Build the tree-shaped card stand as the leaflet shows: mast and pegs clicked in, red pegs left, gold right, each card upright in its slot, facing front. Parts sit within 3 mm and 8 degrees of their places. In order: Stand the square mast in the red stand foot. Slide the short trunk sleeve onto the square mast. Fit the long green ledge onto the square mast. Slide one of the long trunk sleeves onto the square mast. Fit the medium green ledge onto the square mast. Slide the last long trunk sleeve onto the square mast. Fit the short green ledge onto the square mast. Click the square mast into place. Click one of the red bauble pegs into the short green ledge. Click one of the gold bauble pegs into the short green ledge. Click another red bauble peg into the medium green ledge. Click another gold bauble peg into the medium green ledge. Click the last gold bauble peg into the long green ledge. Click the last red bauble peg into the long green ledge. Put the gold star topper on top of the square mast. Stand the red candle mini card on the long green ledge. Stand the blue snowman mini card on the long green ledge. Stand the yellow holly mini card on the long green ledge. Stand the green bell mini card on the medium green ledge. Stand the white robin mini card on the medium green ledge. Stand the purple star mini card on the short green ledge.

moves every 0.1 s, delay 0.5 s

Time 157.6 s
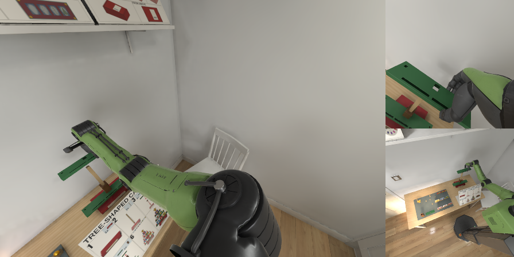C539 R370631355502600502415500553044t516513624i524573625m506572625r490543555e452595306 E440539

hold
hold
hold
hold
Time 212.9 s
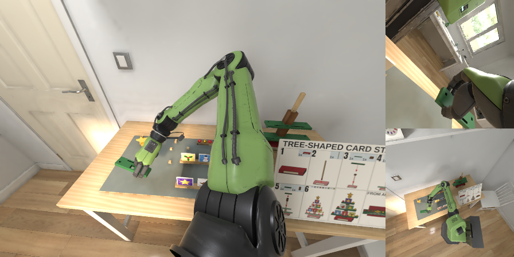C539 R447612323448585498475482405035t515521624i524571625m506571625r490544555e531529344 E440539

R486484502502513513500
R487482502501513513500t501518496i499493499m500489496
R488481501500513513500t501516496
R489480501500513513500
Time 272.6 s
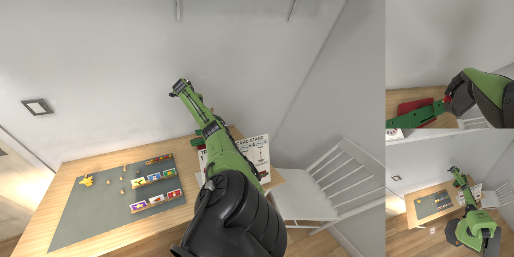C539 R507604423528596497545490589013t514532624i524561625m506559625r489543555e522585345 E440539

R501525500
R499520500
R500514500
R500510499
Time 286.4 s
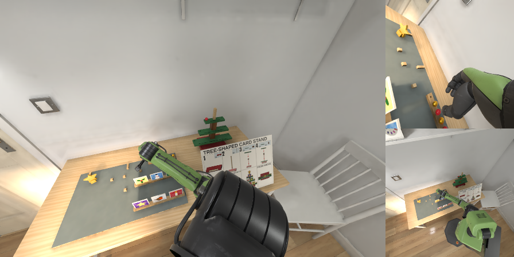C539 R435651372511594531426487566031t514523624i524570625m506570626r490541566e511628310 E440539

R503520506499500500500
R502515505
R501510503
R500506501
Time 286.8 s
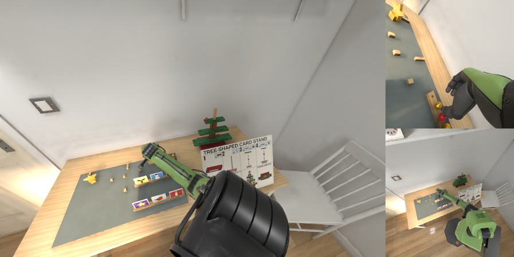C539 R434666381513595529426489567033t514522624i524570625m506571626r490541566e507627310 E440539

hold
hold
hold
R501500499
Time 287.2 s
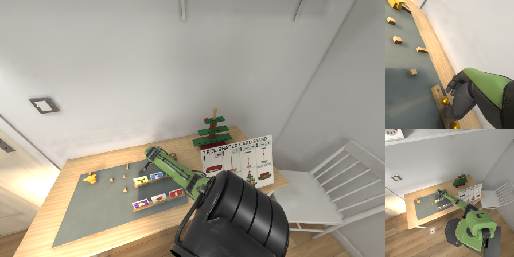C539 R435675383513595529426490567033t514522624i524570625m506571626r490541566e506627310 E440539

hold
hold
hold
hold
Rt501505500i500496500m500495500
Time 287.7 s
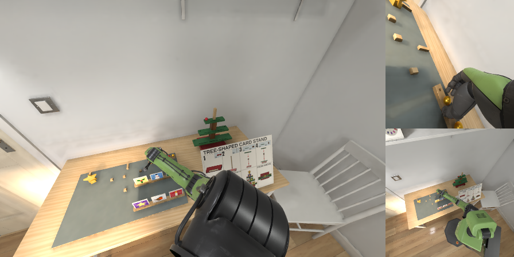C539 R434676383512595529426490567033t514522624i524570625m506571626r490541566e506627310 E440539

hold
Ri500495500m500495500
Rt500504500i500495500m500494500
Ri500495500m500495500
Rt500503500i500495500m500494500
Rt500504500i499500500m500494500
Rt500501501m500494500
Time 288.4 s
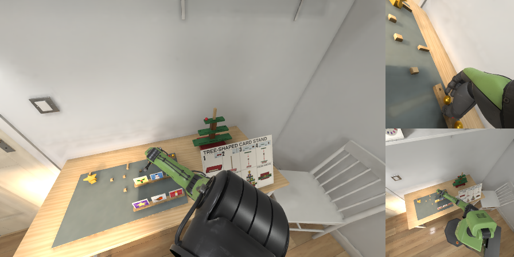C539 R435676383513595529426490567026t515526624i524567625m506567626r490541566e506627310 E440539

Rt500501500i499497499m500499499
Rt500506498i500495499m500498498r500500499
Rt501512496i500493498m500496497r500500497
Rt501513496i499494498m500494497
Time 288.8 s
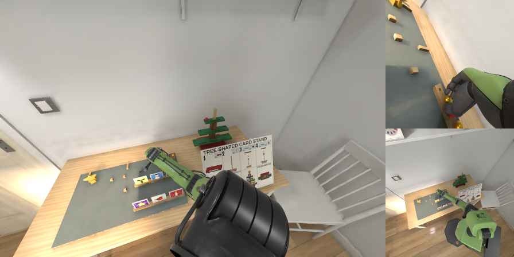C539 R435675384512595529426489567018t515529624i524563626m506560626r490541566e506627310 E440539

Rt501508498i499496499m500496498r500500497
Rr500500497
R500500500t500507498
Rr500500497
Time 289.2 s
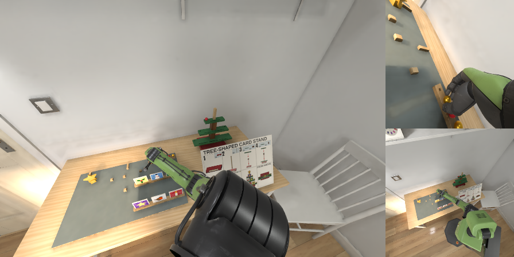C539 R435675383513595529426490567015t515530624i524561625m506559625r490541565e506627310 E440539

hold
R500498500r500501497
R500493500e501493500
R500488500e501487500
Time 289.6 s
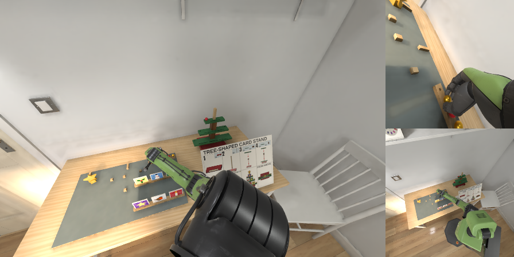C539 R435676383513595529426490567014t516531624i523561625m506559625r490541561e506627310 E440539

R500488500r500501498e500487500
hold
hold
hold
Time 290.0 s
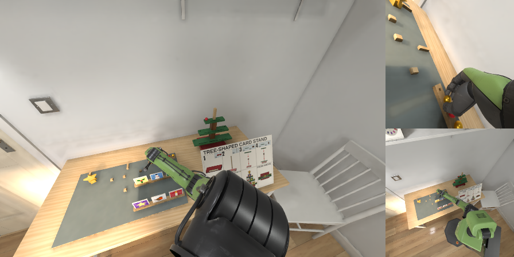C539 R435675383513595529426490567014t515531624i523561625m506559625r490541558e506627310 E440539

hold
hold
R500497499
R500494499
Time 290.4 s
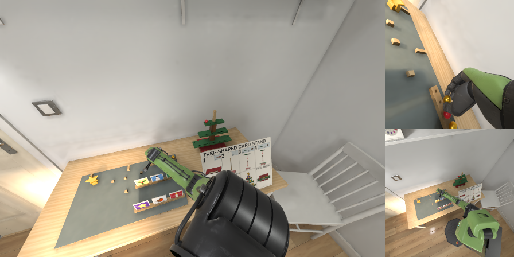C539 R435676384513595529426490567014t515531624i523561625m506559625r490542556e506627310 E440539

R500492500
R500489500501501500500
R500485500
R500480500
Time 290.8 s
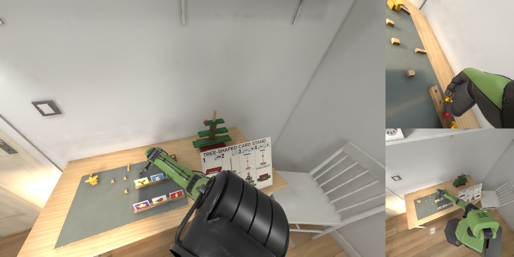C539 R435675383513595529426490567014t515531624i523561625m506559625r490542556e506627310 E440539

R500471500501501499500
R500462501502502499500t501508498m500497499r499501500
R500456506501504498500
R501453512500505497500
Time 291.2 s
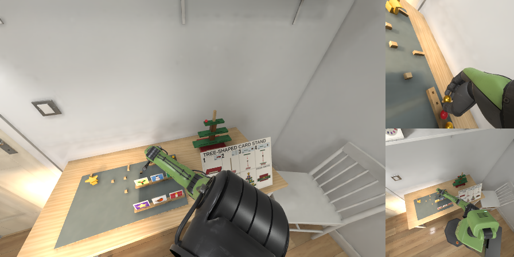C539 R435671383513595529427489567014t515531624i523561625m506559625r490542556e507627311 E440539

R501452518499507496500
R503453521498508496500
R506453520498509497500
R508453518497509497500
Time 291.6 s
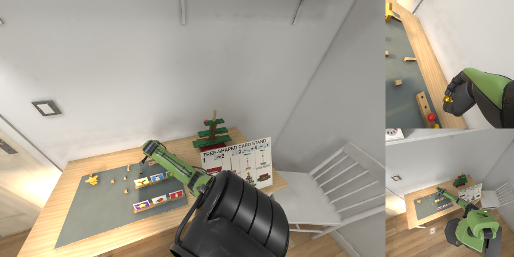C539 R435655385515594531429489570014t515531624i523561625m506559625r489543556e506624314 E440539

R510454514497508497500
R509460509497507498500
R507476505
hold
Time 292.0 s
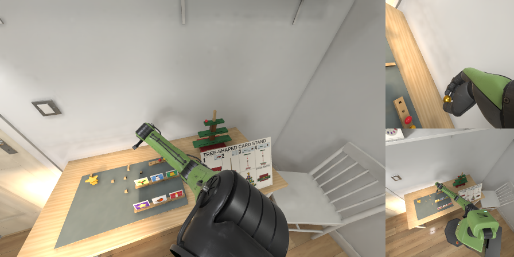C539 R436635392523594527437494577014t515531624i523561625m506559625r489543556e499615323 E440539

hold
R500500500
hold
B500500493
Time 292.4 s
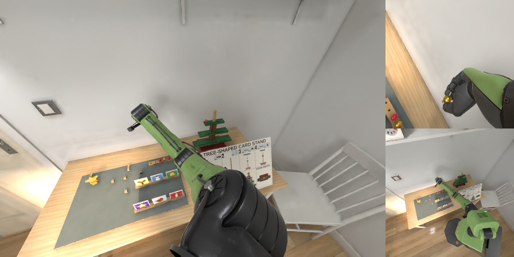C539 R440619397528594520445498583014t515531624i523561625m506559625r489543556e493607329 E440539

B500500480
R501500500 B500500465
R502500501 B500500452
R502500501 B500500442
R501500500500500500500 B500500434
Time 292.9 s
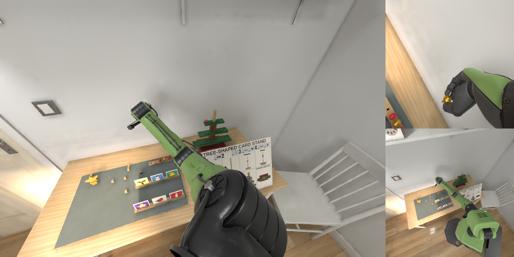C539 R440619397528594521445498583014t515531624i523561625m506559625r489543556e494607330 E440539

B500500429
B500500426
R501499500 B500500427
B500500431
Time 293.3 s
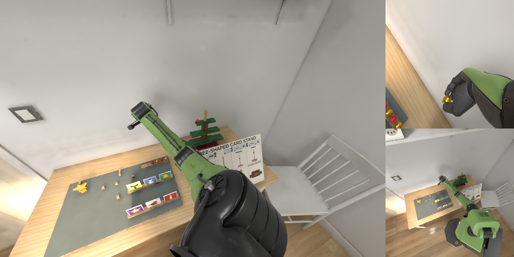C539 R440619397529594521445499583014t515531624i523561625m506559625r489543556e497607330 E440539

B500500437
R499500499 B500500446
B500500458
R499500499 B500500471
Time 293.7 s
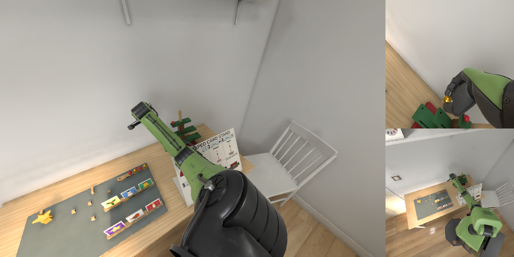C539 R441619397529594521445499584014t515531624i523561625m506559625r489543556e497607330 E440539

B500500485
R498499499
hold
hold
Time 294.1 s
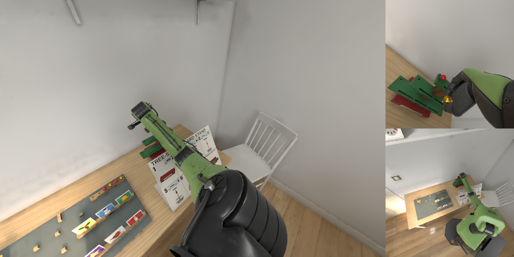C539 R440619397529594521445499583014t515531624i523561625m506559625r489543556e495607330 E440539

hold
hold
R507491514500504501500
R511483528501507502500i499495499m500498500
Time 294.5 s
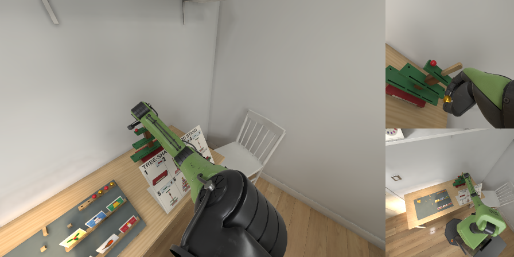C539 R440619397528594521445498583014t515531624i523561625m506559625r489543556e493607329 E440539

R504484536501505503500
R492490537501501504500
R480490535502498506500
R473490530503496507500t501510497i499494498m500496498
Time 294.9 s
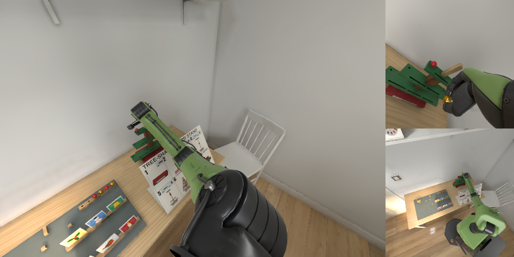C539 R440619397529594520445499584014t515531624i523561625m506559625r489543556e493605331 E440539

R478502520503496506500t501511497
R486515511i499493498m500495498
R494521505501499502500
R497519502t501507498i499495498m500498499
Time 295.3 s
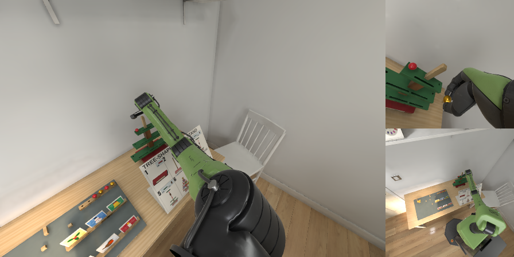C539 R440612413525595520450495587014t515531624i523561626m506559626r489543556e487594335 E440539

R499515500
R499510499
R500506499t501508498
hold
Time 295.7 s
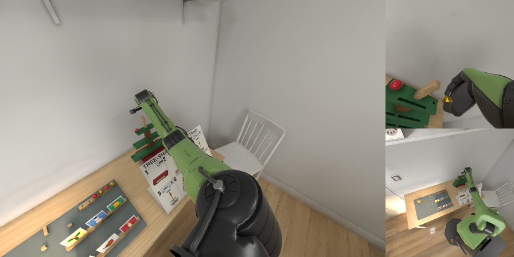C539 R432615421517596523447490584014t515531624i523561625m506559626r489543556e483590336 E440539

hold
hold
R500500499505497499500
R500500497509494499500
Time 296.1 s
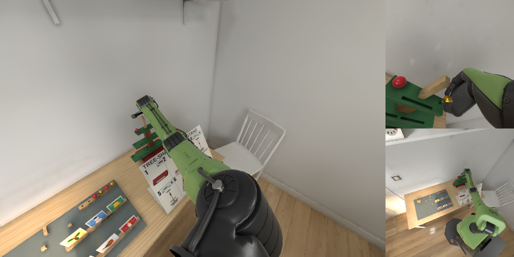C539 R432621421517596523447489584014t515531624i523561625m506559626r489543556e483592335 E440539

R500500497507495499500
R500500499503498500500
hold
hold
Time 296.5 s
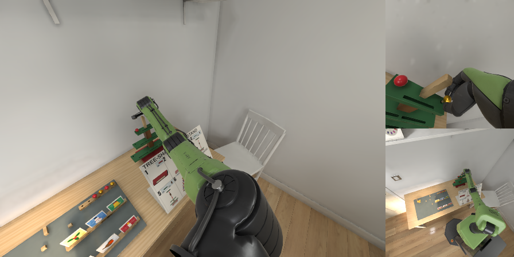C539 R432621421516595526446487583014t515531624i523561625m506559626r489543556e484594334 E440539

hold
hold
R500500499498501499500
R499500499497501499500
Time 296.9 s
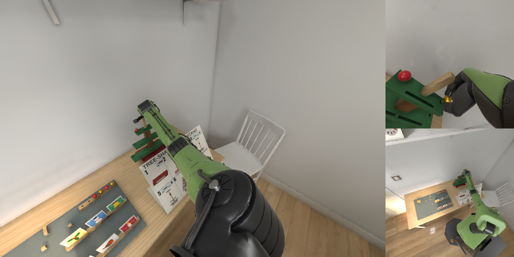C539 R432621421516593533442482579014t515531624i523561625m506559626r489543556e487598333 E440539

hold
hold
hold
hold
hold
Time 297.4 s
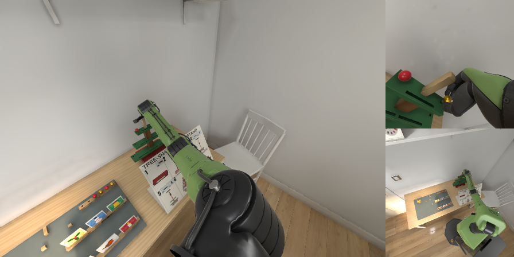C539 R432621420517594531442484580014t515531624i523561625m506559626r489543556e486596334 E440539

R500501500501500500500
R501502500502499500500
R501502500
R501502500
R500503500
R500503500499501500500
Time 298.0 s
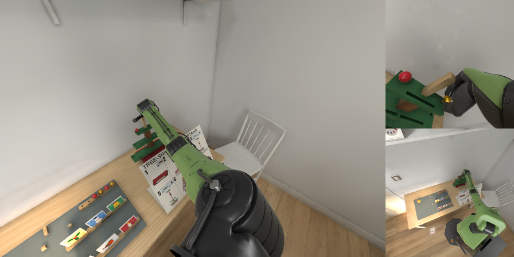C539 R431621420517594530442484580014t515531624i523561625m506559626r489543556e486596334 E440539

R501503500498502501500
R502504499
R501504499499501500500
hold
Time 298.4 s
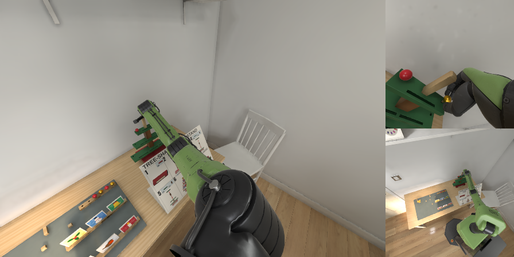C539 R432622420516593532442483579014t515531624i523561625m506559626r489543556e487597333 E440539

R500502500t501509497i499494498m500496498
Rt502511497
Ri499493498
Rm499496499
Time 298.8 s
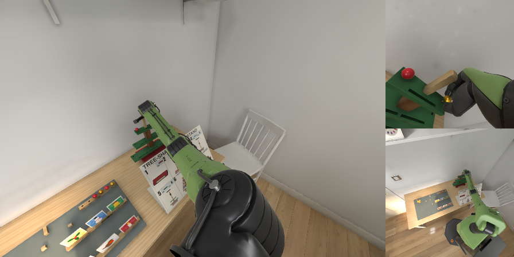C539 R432623420516594530444483581014t515531624i523561625m506559625r489543556e487597334 E440539

R501503500t502514496i499492497m499494498
R501508498498500498500t502522492i498487495m499490496
R502513496497500497500t503525490i498486495m500489495
R502516495496500497500t503525490i498485495m500488495
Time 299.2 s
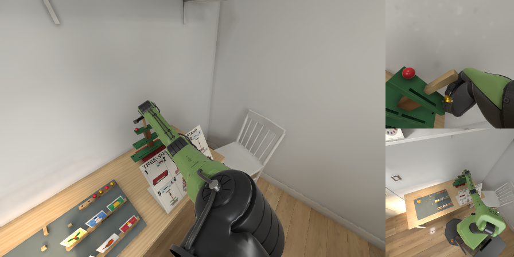C539 R432623420516594530444484581014t516531624i523561625m507559625r489543556e487597334 E440539

R503518495496500497500
R503517495t503522491i497483494m499486494
R503518496t503522491i496485494m499484492
R502517497
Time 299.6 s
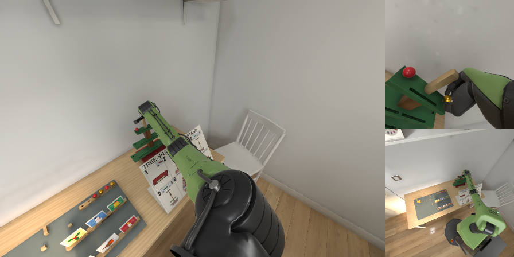C539 R432624420517594529444485581012t516533623i524561625m506559625r489543556e486597334 E440539

R501516498498500499500
R501515499
hold
hold
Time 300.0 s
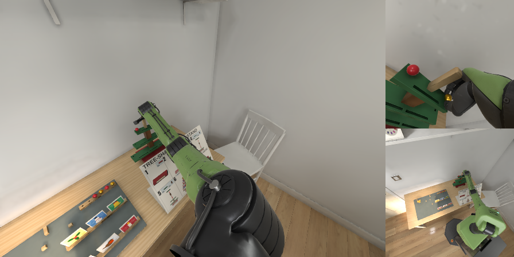C539 R433625420518594528443487581011t514536622i525563626m505561626r489543556e486597334 E440539

R500508502500499499500t503518493i498484495m501485493
R498502505502498500500t503516495i498486496m501486494
R498499505t503515495i498487496m501487495
R499498504502499501500t502515495i498490497m500489496
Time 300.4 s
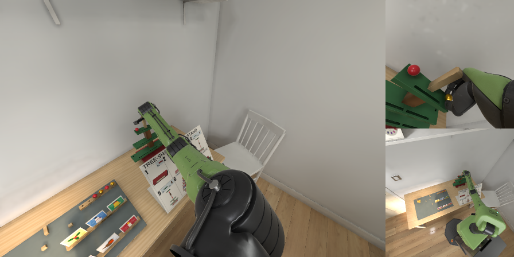C539 R432626420518594528443487581011t514537622i524564626m504562626r489543556e486597334 E440539

R499498503t502515495m500490496
R500498501i499492497m500491496
Rt502515495
hold
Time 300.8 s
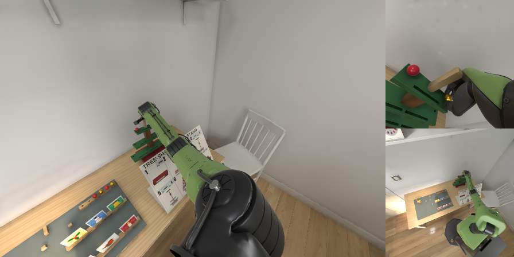C539 R432625420518594530442486580012t514534623i524562626m506560626r489543556e486597334 E440539

R500499501t501513496i498493498m500492496
Rt501514495
hold
hold
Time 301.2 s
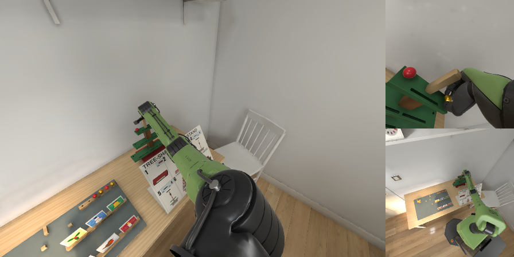C539 R432624421517594531442484580012t515534623i524561625m506560626r489543556e486597333 E440539

Rt501507498i499496499m500496498
Rt500501500i500501500m500500501
Rt500499500i500502500m500502500
Rt500497500i500503500m500503500
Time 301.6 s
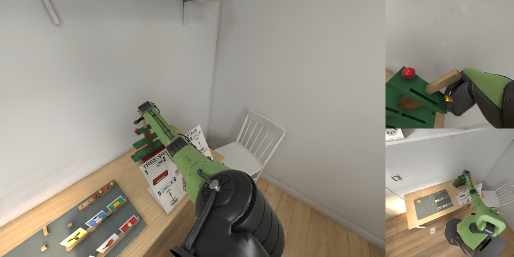C539 R432624421517594531442484580012t515533623i524561625m507560626r489543556e486597333 E440539

Rt500496500i500503500m500504499
Rt500493500i500506499m500509499r500499502
Rt500493501i500504500m500507500r500499505
Rt500495501i499503500m500504500
Rt500497501r501499505
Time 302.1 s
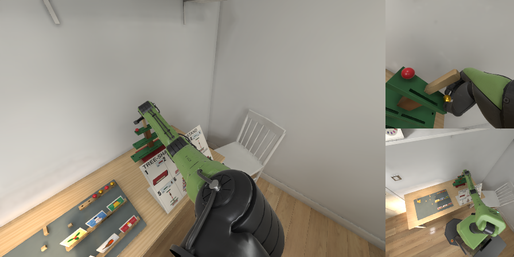C539 R432624421517594531442484580017t515531624i525564626m507562626r489543556e486597333 E440539

Rt500498500r501499505
hold
Rr500499503
hold
